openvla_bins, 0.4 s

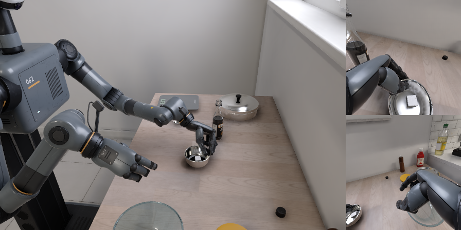R -72 132 672, 51 40 77, 70 33 -63, 15, tips 16 24 123, 25 69 125, 6 44 75, -13 40 67. L 139 142 981, 15 96 -23, -96 9 -27, 1, tips 17 -34 123, 24 -51 125, 6 -52 124, -14 -43 57. Camera 660, -4 -86 -51

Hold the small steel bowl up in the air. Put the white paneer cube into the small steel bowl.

128 128 128 128 128 128 41 128 128 128 128 128 128 128 128 128 128 128 128 128 128 128 128 128 128 94 128 142 128 130 112 127 128 114 128 128 129 132
